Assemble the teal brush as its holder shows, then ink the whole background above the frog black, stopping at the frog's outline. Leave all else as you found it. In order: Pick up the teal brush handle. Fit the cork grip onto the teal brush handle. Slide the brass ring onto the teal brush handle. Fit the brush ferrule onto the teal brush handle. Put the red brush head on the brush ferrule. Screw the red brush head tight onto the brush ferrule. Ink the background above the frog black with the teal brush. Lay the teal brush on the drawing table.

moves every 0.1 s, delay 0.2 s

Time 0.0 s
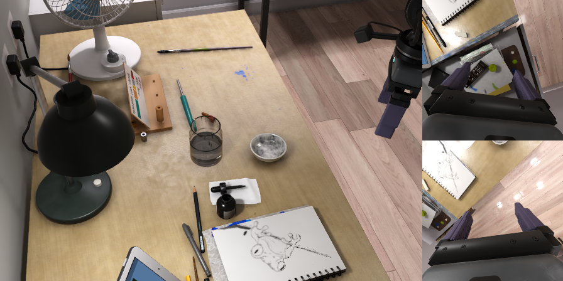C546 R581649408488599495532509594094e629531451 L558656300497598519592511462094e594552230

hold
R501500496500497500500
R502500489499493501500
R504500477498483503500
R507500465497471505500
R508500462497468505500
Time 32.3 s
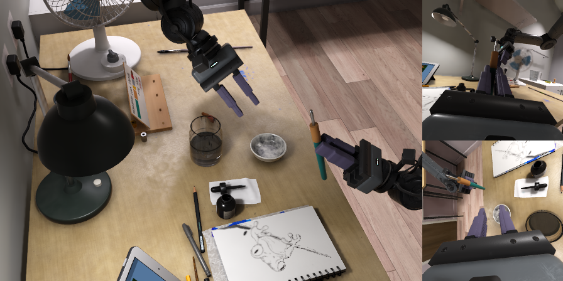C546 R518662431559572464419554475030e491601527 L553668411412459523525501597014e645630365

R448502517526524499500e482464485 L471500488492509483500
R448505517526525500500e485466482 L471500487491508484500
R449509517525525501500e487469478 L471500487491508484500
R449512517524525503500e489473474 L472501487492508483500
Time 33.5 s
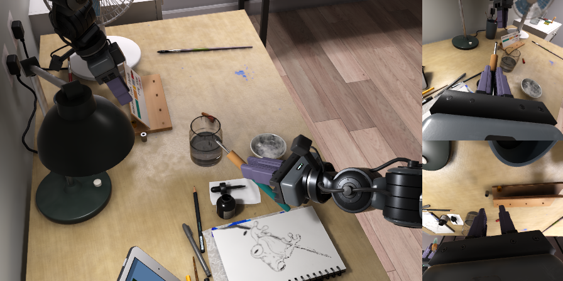C546 R448675454532595502478505597030e477573491 L515667393427540555561502579013e620599320

R501513501 L495499498
R501506500 L498500500500500500500
L499500500
hold
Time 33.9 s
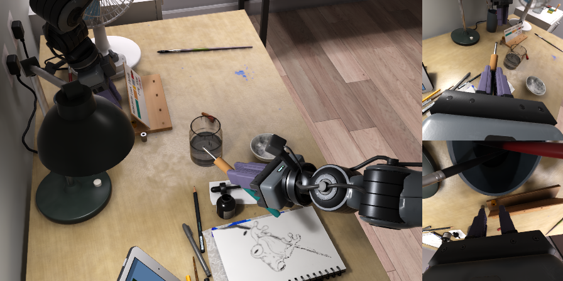C546 R446682456531595505484500599030e479578486 L511667391431546556563501578013e618599320

hold
hold
hold
R502505500
R503509501
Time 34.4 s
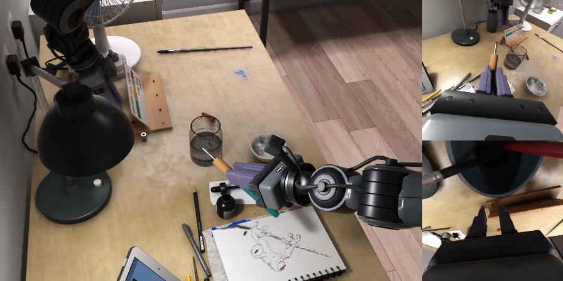C546 R446682456531595505484500599030e479578486 L511667391431546556563501578013e618599320

R505513501
R505515501
R505515501
R505515501500500501500
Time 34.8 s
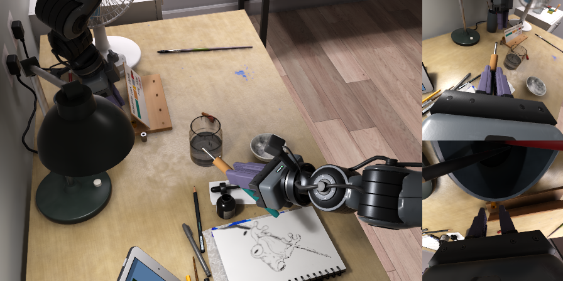C546 R448687456531595505483500599030e480581486 L511667391431546556563501578013e618599320

R505515501
R505515501
R505515500
R505514501
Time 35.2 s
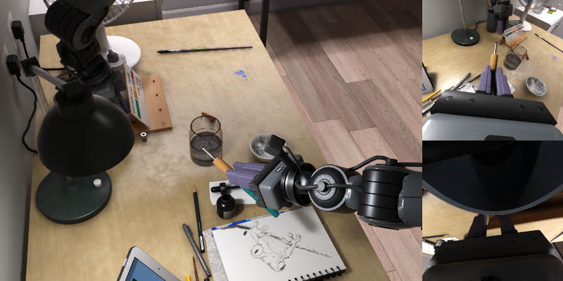C546 R450694457530595505484500599030e482585486 L511667391431546556563501578013e618599320

R503509501
R501504501
hold
hold
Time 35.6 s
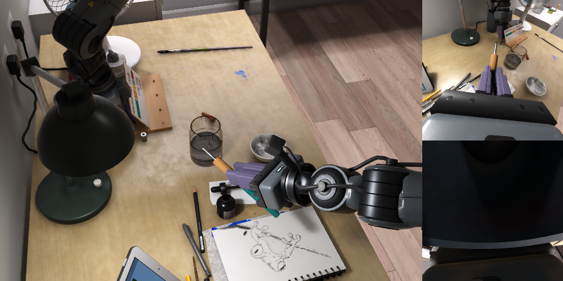C546 R451698457530595505483500599030e483588485 L511667391431546556563501578013e618599320

R500500500500500500470
hold
hold
hold
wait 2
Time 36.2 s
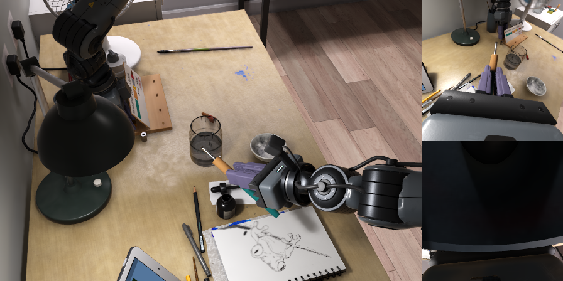C546 R451698457530595505483500599018e483588485 L511667391431546556563501578013e618599320

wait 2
R499496499
R497492499
R494487499
R493482499
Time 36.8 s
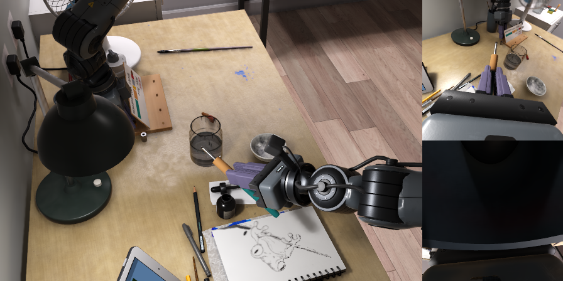C546 R451697457530595505483500599014e483587485 L511667391431546556563501578013e618599320

R493478499
R492476498500499499500
R492474497498497498500
R495471495496494498500
